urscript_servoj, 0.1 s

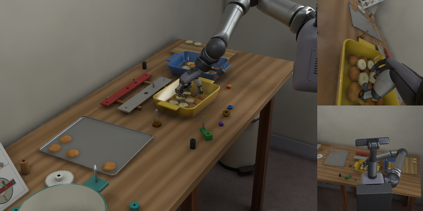R joints 110 31 59 116 -122 -48 76, 475 26 36, 0 0 -100, 90 44 0, 23, tips 13 14 90, 14 63 92, 6 36 61, -8 34 54. Torso joints 748. Base. Camera 131 1431 822, 27 -83 -49, -95 -30 -3
servoj([1.9228, 0.5396, 1.0307, 2.0244, -2.1374, -0.8359, 1.3201])
rq_move(183)
set_thumb([0.013, 0.014, 0.090])
set_index([0.014, 0.063, 0.092])
set_middle([0.006, 0.036, 0.061])
set_ring([-0.008, 0.034, 0.054])
set_torso([0.748])
set_base([0.000, 0.000, 0.0000])

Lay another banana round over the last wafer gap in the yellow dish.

servoj([2.0325, 0.6229, 1.0446, 2.0550, -1.9820, -0.8424, 1.1935])
set_thumb([0.014, 0.015, 0.090])
set_index([0.013, 0.064, 0.092])
set_middle([0.006, 0.036, 0.062])
set_ring([-0.008, 0.034, 0.055])
